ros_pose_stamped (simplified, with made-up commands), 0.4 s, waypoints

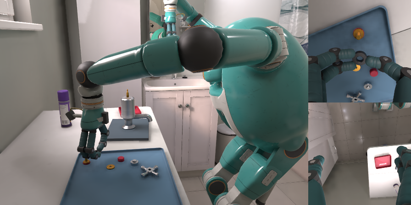R 275 -343 329, 0 0 -100, 0 100 0, 126, tips 0 -75 146, 12 74 147, -12 74 147. L 580 283 35, 0 -1 -100, -36 -93 1, 15, tips 0 18 129, 12 -15 131, -12 -13 131. Base. Camera 469 931 374, -8 -96 -28, -100 9 0
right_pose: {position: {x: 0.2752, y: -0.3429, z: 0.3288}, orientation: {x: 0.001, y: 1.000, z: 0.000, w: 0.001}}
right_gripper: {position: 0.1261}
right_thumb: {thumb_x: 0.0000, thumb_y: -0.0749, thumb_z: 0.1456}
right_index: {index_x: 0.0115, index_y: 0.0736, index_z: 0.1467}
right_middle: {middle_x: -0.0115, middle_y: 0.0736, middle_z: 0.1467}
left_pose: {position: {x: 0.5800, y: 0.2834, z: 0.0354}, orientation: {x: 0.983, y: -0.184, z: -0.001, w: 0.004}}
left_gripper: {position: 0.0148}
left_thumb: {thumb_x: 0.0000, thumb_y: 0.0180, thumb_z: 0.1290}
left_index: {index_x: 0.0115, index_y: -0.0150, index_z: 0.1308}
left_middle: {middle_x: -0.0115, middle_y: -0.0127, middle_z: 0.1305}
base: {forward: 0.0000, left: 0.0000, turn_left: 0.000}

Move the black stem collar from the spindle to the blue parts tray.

right_pose: {position: {x: 0.2750, y: -0.3430, z: 0.3291}, orientation: {x: 0.001, y: 1.000, z: 0.000, w: 0.001}}
left_pose: {position: {x: 0.5825, y: 0.2895, z: 0.0077}, orientation: {x: 0.983, y: -0.184, z: 0.000, w: 0.003}}
left_gripper: {position: 0.0005}
left_thumb: {thumb_x: 0.0000, thumb_y: 0.0131, thumb_z: 0.1269}
left_index: {index_x: 0.0115, index_y: -0.0091, index_z: 0.1279}
left_middle: {middle_x: -0.0115, middle_y: -0.0089, middle_z: 0.1285}
